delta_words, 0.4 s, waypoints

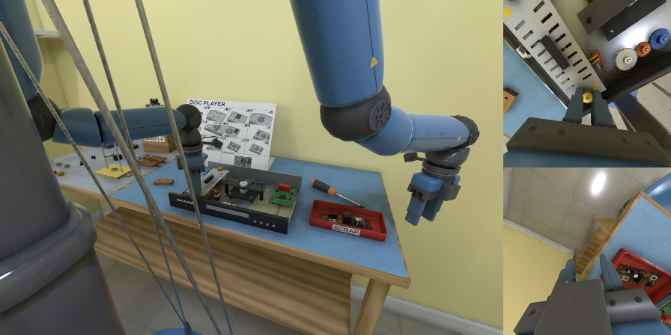R 439 364 481, 0 100 0, -95 0 -32, 46. L -175 372 632, 0 100 0, 44 0 -90, 19. Base. Camera 436, 0 43 90, 100 -1 0

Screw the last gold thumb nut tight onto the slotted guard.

L right 0 cw 32 close 5 B500500500
